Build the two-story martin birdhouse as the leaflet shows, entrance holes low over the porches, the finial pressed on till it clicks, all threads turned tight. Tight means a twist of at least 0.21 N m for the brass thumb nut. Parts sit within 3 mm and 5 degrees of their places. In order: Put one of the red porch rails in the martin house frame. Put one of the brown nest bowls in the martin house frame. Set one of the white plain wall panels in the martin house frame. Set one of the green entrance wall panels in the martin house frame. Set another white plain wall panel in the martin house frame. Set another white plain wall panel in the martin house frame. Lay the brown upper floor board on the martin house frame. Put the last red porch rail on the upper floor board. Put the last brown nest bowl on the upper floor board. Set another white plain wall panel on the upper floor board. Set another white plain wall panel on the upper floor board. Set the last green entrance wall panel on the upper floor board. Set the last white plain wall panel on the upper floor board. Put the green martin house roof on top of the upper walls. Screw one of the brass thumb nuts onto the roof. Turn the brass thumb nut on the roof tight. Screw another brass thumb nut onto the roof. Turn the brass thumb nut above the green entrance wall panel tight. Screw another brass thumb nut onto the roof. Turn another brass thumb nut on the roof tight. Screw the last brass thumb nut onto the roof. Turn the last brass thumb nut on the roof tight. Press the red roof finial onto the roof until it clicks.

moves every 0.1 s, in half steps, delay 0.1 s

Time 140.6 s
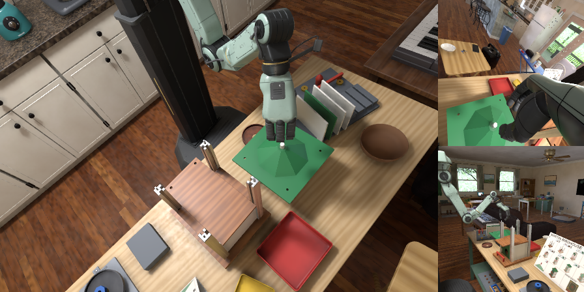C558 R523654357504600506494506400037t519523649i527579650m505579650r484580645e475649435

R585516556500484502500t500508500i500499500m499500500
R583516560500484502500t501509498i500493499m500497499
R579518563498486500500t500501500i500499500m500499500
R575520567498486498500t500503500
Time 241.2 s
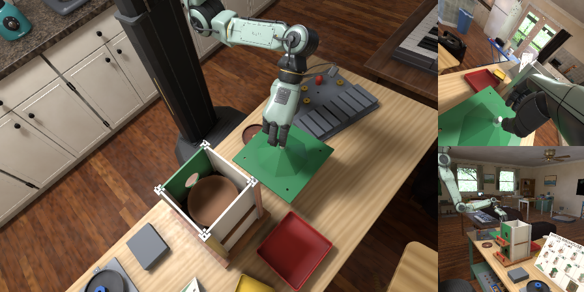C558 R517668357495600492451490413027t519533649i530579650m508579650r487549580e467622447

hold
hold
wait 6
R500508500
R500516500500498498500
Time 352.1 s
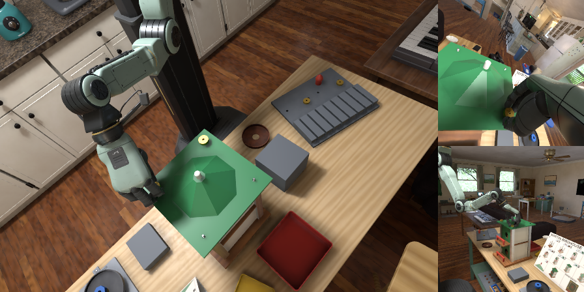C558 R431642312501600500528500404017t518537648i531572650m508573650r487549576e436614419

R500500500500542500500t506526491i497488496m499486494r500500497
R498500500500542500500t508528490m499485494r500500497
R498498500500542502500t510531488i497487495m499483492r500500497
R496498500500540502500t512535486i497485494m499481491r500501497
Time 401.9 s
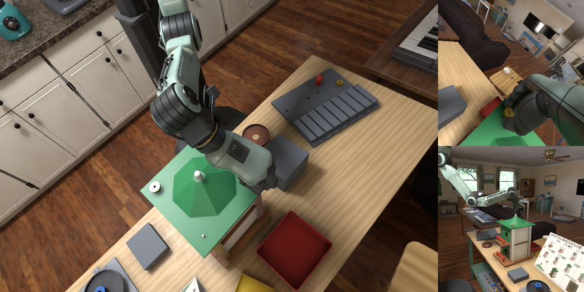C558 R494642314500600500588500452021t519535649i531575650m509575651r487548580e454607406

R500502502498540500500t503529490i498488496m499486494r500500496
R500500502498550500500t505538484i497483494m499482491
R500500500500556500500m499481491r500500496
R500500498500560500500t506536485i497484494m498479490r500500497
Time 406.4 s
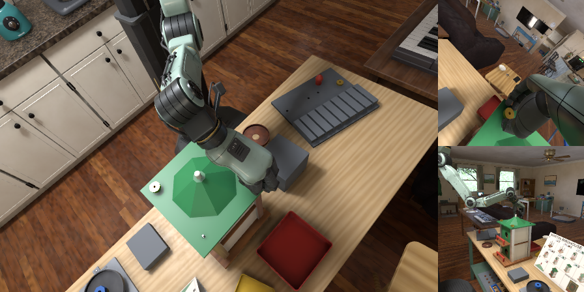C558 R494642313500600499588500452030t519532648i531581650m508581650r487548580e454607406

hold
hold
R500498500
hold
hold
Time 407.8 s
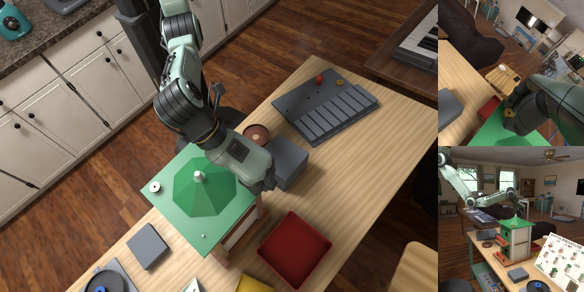C558 R494642314500600501580500440017t518537648i531572650m508574650r487548578e454609410

R498500500498542500500t506529490i498488496m500486494r500500496
R498500498500542500500t508531488i497486495m500484493
R498500498500542502500t510534486i496484494m499482492r500500497
R498500498500542502500t512536485m499480491r500501497
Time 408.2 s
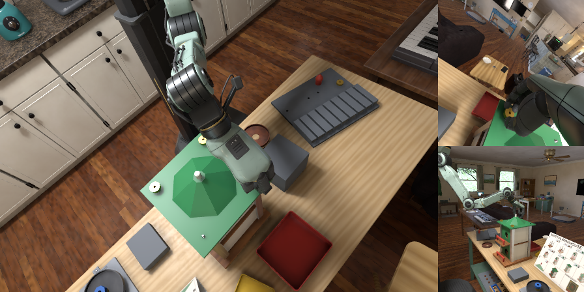C558 R494642314501600500562500421015t513538648i532571649m508574650r487548574e456612414

R498500496500540500500t515535486r500501497
R496500496500538500500t517535486m499479490r500501497
R494500498500534502500
R498502502500520502500t519536485i497484493r500501498
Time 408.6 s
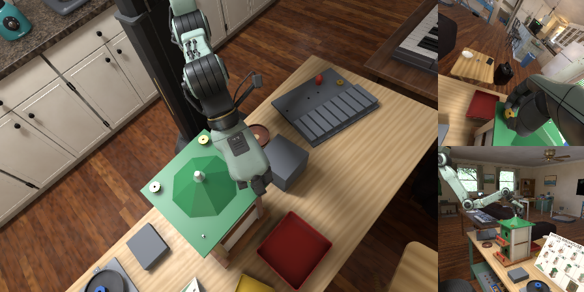C558 R494641313501600500536500407014t510539647i531571649m509574650r487549570e458614418

Rt509527488i497485494m500487494
Rt509526489i497486495m501488495r500502498
R504512504t508524490m501489495
R504512504502500500500t508522491i498488496m500490495
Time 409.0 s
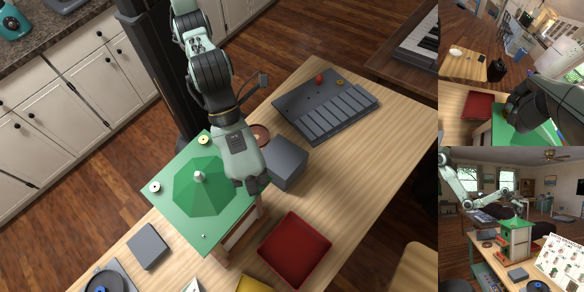C558 R493640313500600499528499404001t515547646i530568649m507566648r487551568e459614419

R504508506t506515495i498492497m500494497r500499503
R506502506t505503500i499500500m500502500r500498506
R506496506t505493503i500504501m501507502r500497511
R506490506t505491503i500505501m501507502r500498509
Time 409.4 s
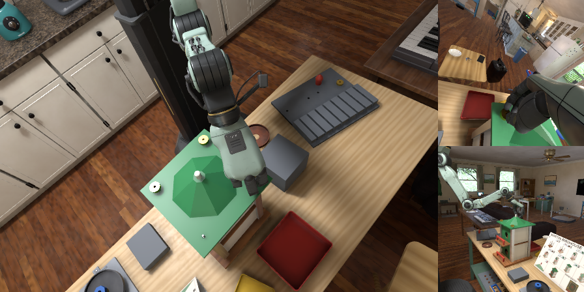C558 R493640313500600499527499404001t515547646i530568649m507567648r487550572e459614419

R506486504t505491502i501505501m501506501r500499506
R502488502t501496500i500502500m501503500
Rm500501500
R498498500t499501500m500499500
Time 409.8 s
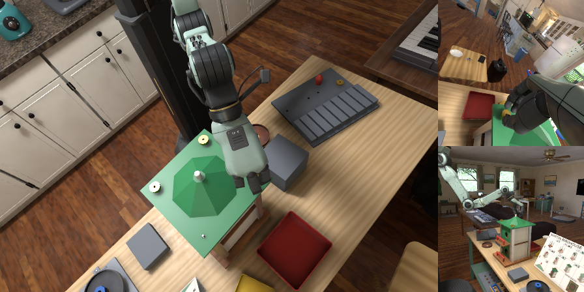C558 R494637314500600500528500404016t520538649i531573650m509574650r487548579e459613418

hold
hold
Rt500498500i500503500m500502500
Rt500494500i500506500m500506500
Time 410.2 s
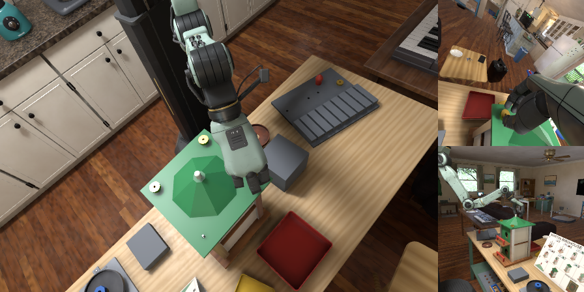C558 R494637314500600500528500404015t519539649i530573650m508573650r487548579e459613418

Rt500491500i500509500m500509500
Rt500489500i500510500m500511500
Ri500508500m500508500
Rt500495500
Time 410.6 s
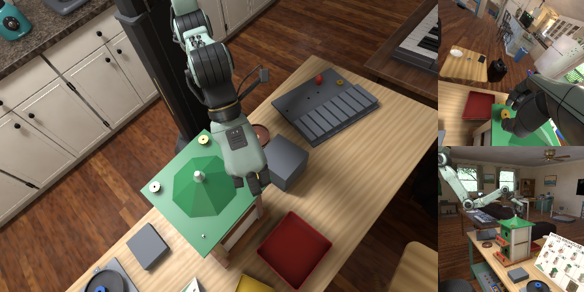C558 R493637314500600500528500404036t519529649i530583650m508584650r487548579e459613418

hold
hold
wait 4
R500504500t500505500i500498500m500497500
R502510500t500506500i500496500m500495500
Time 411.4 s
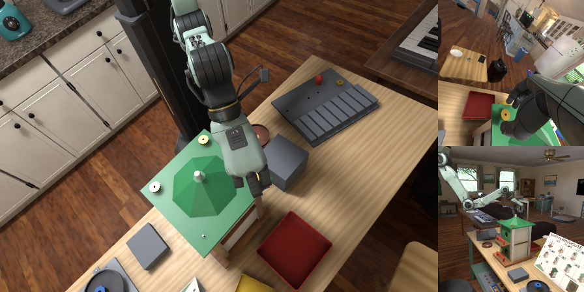C558 R494637314500600500528500404041t519526649i531586650m508586650r487548579e459613418

R502516500
R502516500i500496500m500497500
R502514500t501508498m500497499r500500499
R500512500500502500500t501500500i500500501m500499500r500500501
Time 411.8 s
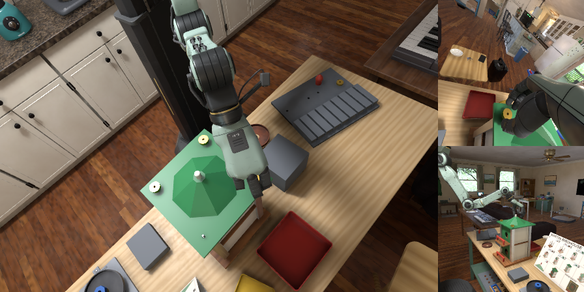C558 R494640313500600500528500404031t519532649i530582650m508581650r487548579e459614419

R500508502t500499500i500499500
R500502502500500500500t499496501r500500501
hold
Rt500499500
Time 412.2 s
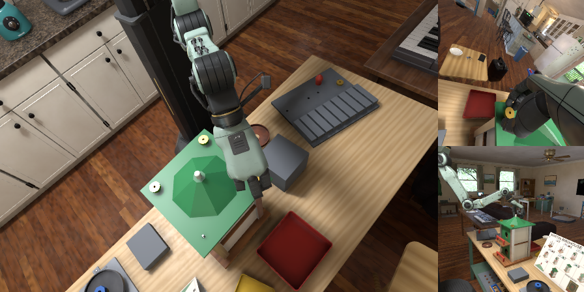C558 R494642314500600500527500404030t519531649i530580650m508581650r487548580e459614419

hold
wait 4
R500500500500488500500
R500500500500474500500
R500500498500454500500
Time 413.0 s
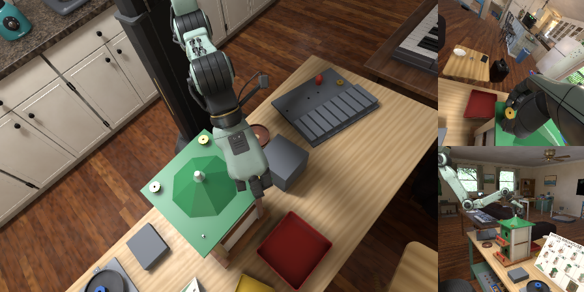C558 R494642314500600500536500407030t520531649i530580650m508581650r487548580e458614418

R500500500500436500500
R498500500500428500500
R498500500502426498500
R498498500502436498500
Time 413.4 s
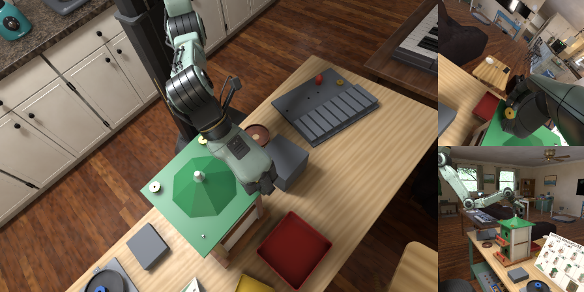C558 R494642314499600500578500437030t520531649i530580650m508581650r487548580e455609410

R500498500500456498500
R500500500500476500500
R500500502502490500500
hold
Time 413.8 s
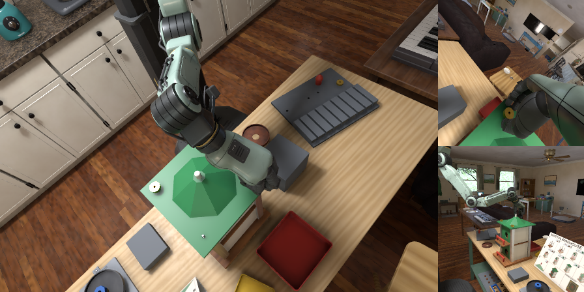C558 R494642314500600500590500456030t520531649i530580650m508581650r487548580e454606405

R500498500
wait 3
R500500500t500503500i500498500m500497500
R500500498t500507500i500494500m500493500
R500500498498502500500t500510500i500491500m500490500
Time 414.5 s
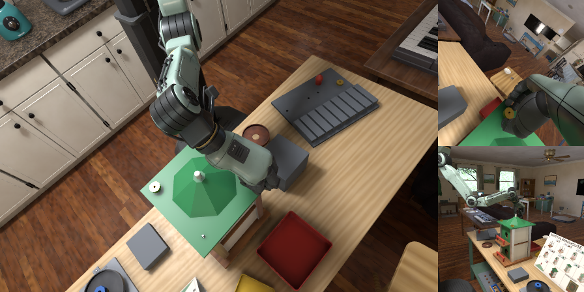C558 R494642313500600500590500456025t520534649i531578650m508578650r487548580e454606405

R500500500498506500500t500504500i500496500m500495500
R500500500500512500500t500498500m500501500
R500502500500518500500t501514495i499495498m499493496r500500498
R500502500500528500500t503529490i498488496m499486494r500500496
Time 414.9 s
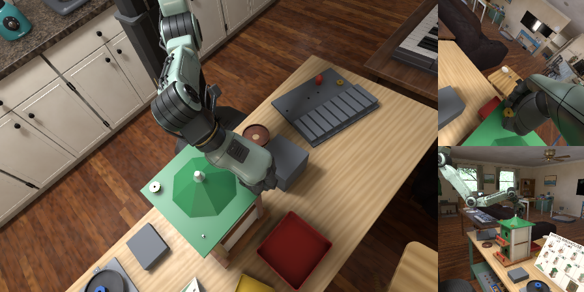C558 R494642313500600500586500448020t520535649i531574650m508575650r487548580e454607407

R500500500500534500500t504534487i498485495m499484493
R502498500500538500500t505535486i497484494m499484493r500500496
R500500498500542500500t506536485i497484494m499483492r500500497
R500500498500542500500t508536485r500500497
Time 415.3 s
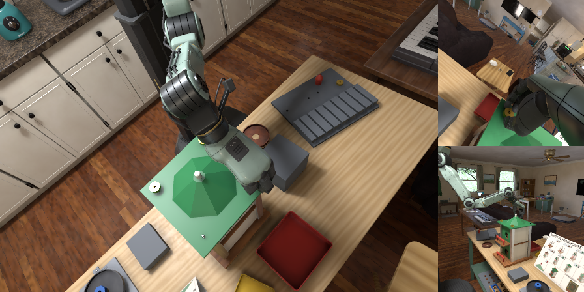C558 R494642314501600501568500426016t515538648i531572649m508573649r487548575e455611413

R500498498498542500500t511535485r500500497
R498500496498542502500
R498500496500540502500t515535485r500501497
R498500498500538500500
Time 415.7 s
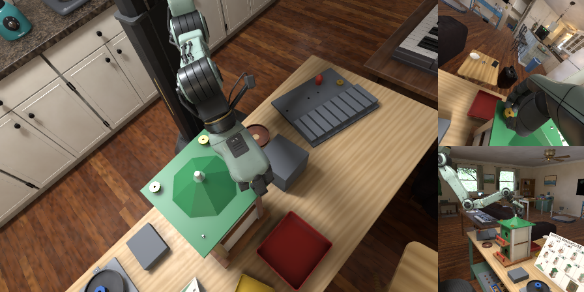C558 R493642313500600500542500409015t512539647i531572649m508573649r487549571e458613417

R502500500500532500500t516535486i496483494r500501497
R504498500500520500500i496481493m499488494r500501498
hold
Rt517534486i496480492r500502499
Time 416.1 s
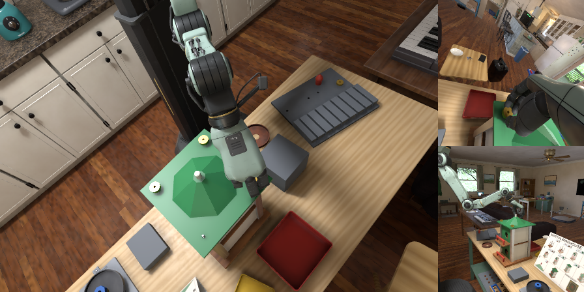C558 R493642313501600500527500404012t513540647i532574650m507569648r487550569e459614419

hold
Rt514526490i497484494m500491496
Rt505509498i499495499m500497499r500499500
Rt500499500i500501500m500501500r500499501
hold
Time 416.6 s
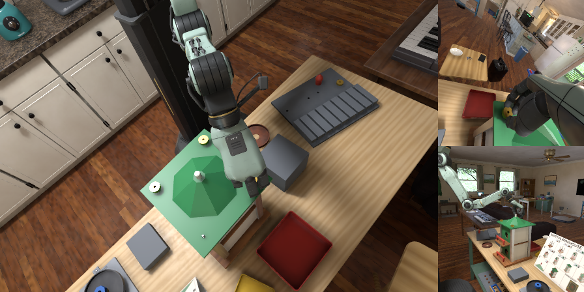C558 R493642313501600500527500404014t512539647i532574650m507570648r487551568e459614419

Rt501500500i500501500m500501500
R504500502t501500500i500501500m500501500
Rt502499500i500503500m500504500
Rt504494500i499507500m500509500r500499503
Rt507493501i499505500m501510501r500499506
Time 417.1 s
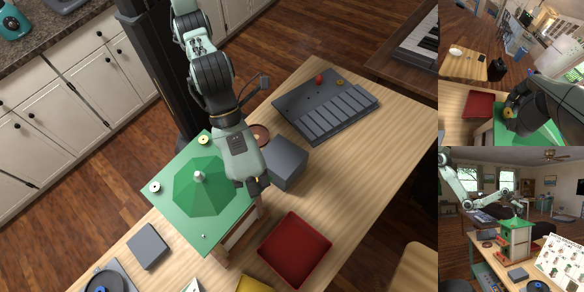C558 R493642313501600500527500404020t512536647i532577650m507573648r487551569e459614419

Rt509494501i499502500r500498508
Rt505499501m501502501r500499507
Rt501501500
Rr500500503
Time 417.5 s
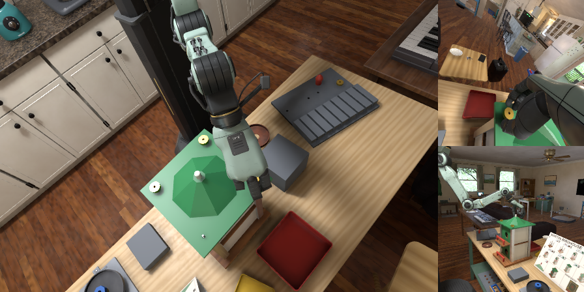C558 R494642313501600500527500404032t520530649i531581650m508581649r487548578e459614419

hold
hold
R500490500t500496500i500504500m500504500
R500476500t500495500i500505500m500505500
R500462500
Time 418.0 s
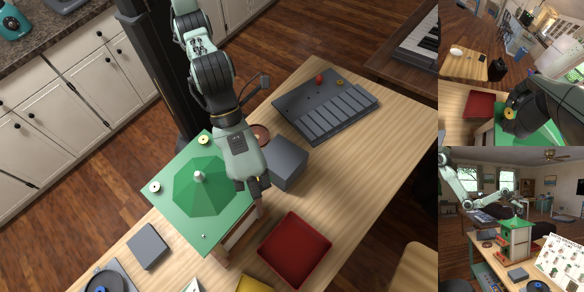C558 R494640313501600500527500404034t519529648i531583650m508583650r487548580e459614418

R502456502
R512466505500496502500
R527484511500492502500
R549502522500486500500
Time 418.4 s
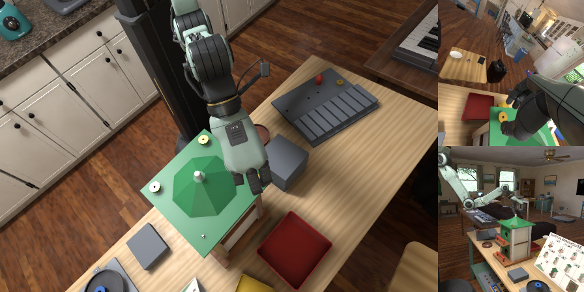C558 R495633314500600500528500404040t519526648i531585650m508586650r487549580e460612416

R572516533500480500500
R586530544500476500500
R596538552500474500500
R599544560500472500500
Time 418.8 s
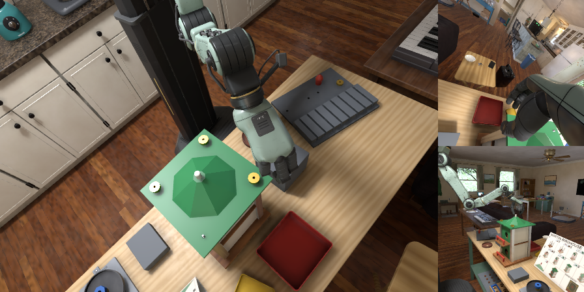C558 R512637322500600500544500410040t519526648i531586650m508586650r487549580e465614421

R597546564500470500500
R591548568500470498500
R587548572500472498500
R583550576500472498500
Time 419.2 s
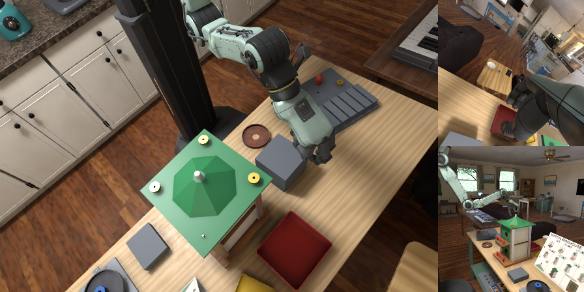C558 R533647337499600499563500422040t519526648i531586650m508586650r487549580e469617429

R582550578500472498500
R580550583500472498500
R576552585502470500500
R570554587502470500500
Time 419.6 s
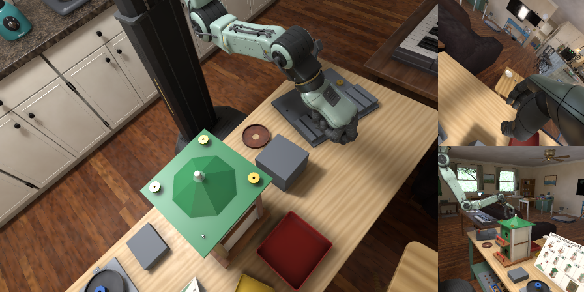C558 R549657352499600499576500435040t519526648i531586650m508586650r487549580e471618435

R566552589500472498500
R562552593500472498500
R558552596502470498500
R554552598502470498500
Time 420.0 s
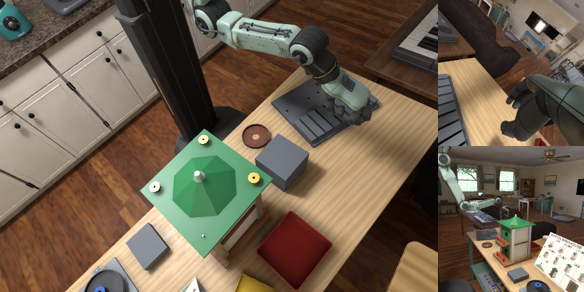C558 R565670375499600499590500456040t519526648i531586650m508586650r487549580e473620442

R550552598502470498500
R546554600502470498500
R541554604502470500500
R537554604500472500500
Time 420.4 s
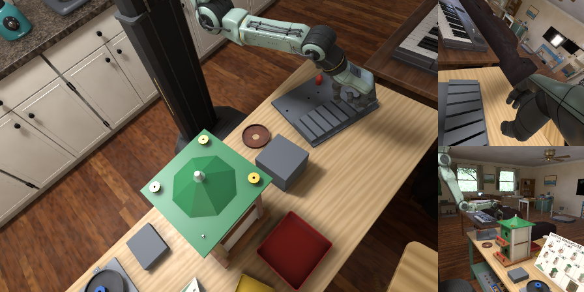C558 R576682397499600499598501478040t519526648i531586650m508586650r487549580e475621447

R533554607500472498500
R527554607502470498500
R525554607502468498500
R521554605502470498500
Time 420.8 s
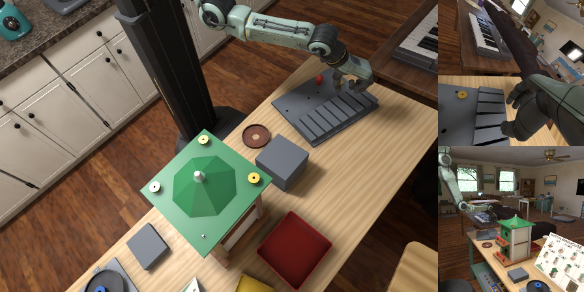C558 R583694420499600499600501501040t519526648i531586650m508586650r487549580e477621452

R515552603502472500500
R508544590502476500500
R505534572502480498500
R502524548502486498500
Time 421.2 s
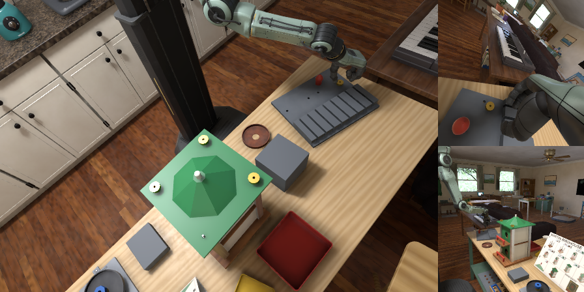C558 R585705442499600499598501521040t519526648i531586650m508586650r487549580e480620456

R499514528502492500500
R501506512
hold
hold
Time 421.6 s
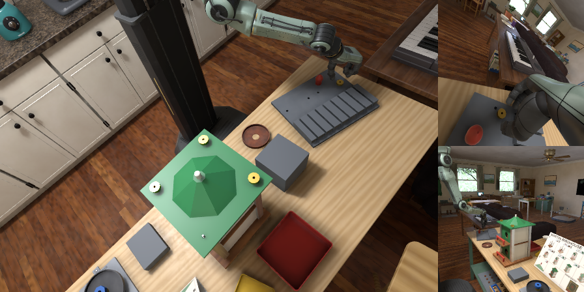C558 R586708447499600500597501526040t519526648i531586650m508586650r487549580e480620456

hold
hold
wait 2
R502506502
R506514504
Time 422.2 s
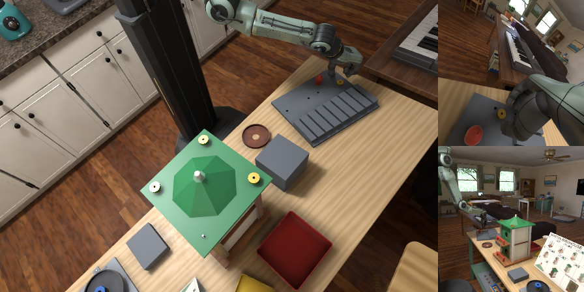C558 R586708447499600500597501526040t519526648i531586650m508586650r487549580e481620456

R510526508500500498500
R512534507
R506538504
R504532500
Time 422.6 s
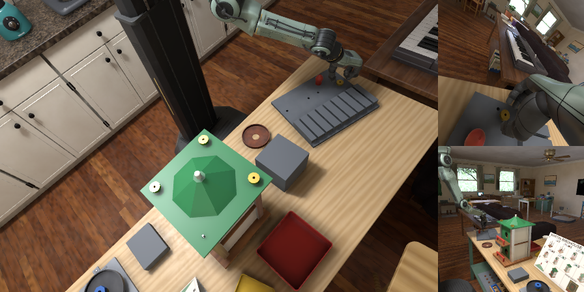C558 R588715449500600500597500526040t519526648i531586650m508586650r487549580e486617455

R500526500
R500516500
R498508500
R500502500
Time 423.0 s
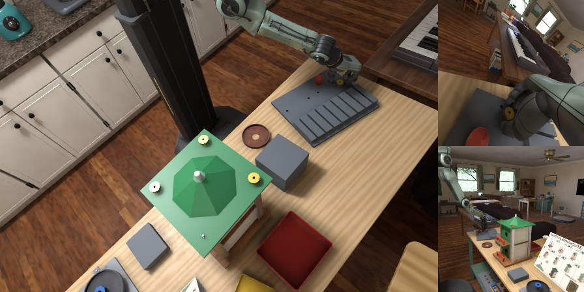C558 R588719449500600500597500526040t519526648i531586650m508586650r487549580e489616454

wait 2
Rt500502500i500498500m500499500
Rt500505500i500495500m500495500
Rt500508500i500492500m500492500
Rt500510500i500490500m500490500
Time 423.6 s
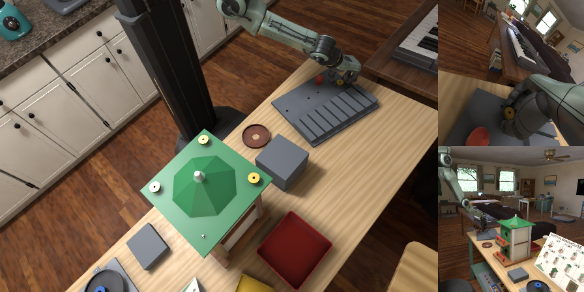C558 R588719449500600500597500526031t519531648i531581650m508581650r487549580e490616454

Rt500510500i500495500m500490500
Rt500503500i500495500m500495500
Rt500500499i500499499m500500499
Rt501505498i499497499m500498498r500500498
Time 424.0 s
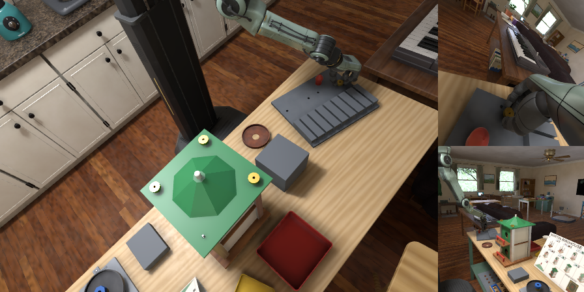C558 R588719449500600500597500526021t519535649i531575650m508576651r487549580e490616454

Rt501511497i499496499m500496498r500500496
R500500500t501511497i499496499m500495498
Rt501507499r500500496
Rr500500497
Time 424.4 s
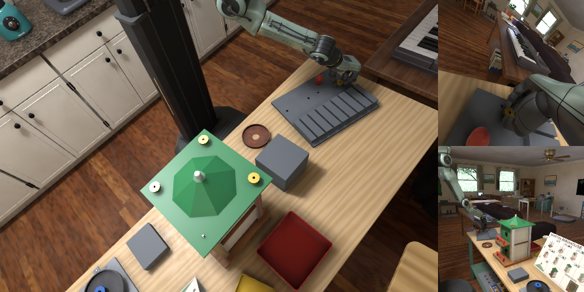C558 R588719449500600500597500526019t519537648i530574650m508576650r487549576e490616454

Rr500500497
Rm500496499r500500497
hold
R500498500r500501497
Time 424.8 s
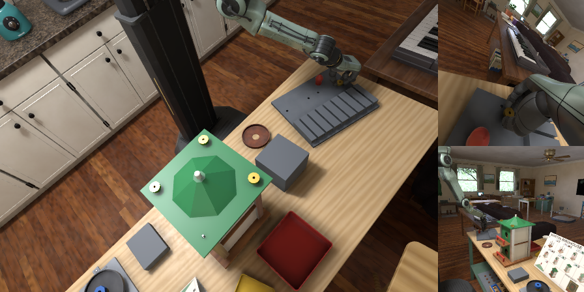C558 R588719449500600500597500526019t520536648i530574649m508576650r487549572e490616454

R500488500
R500478500
R500468496t500508498i500497500r500501498
R499460488500502500500
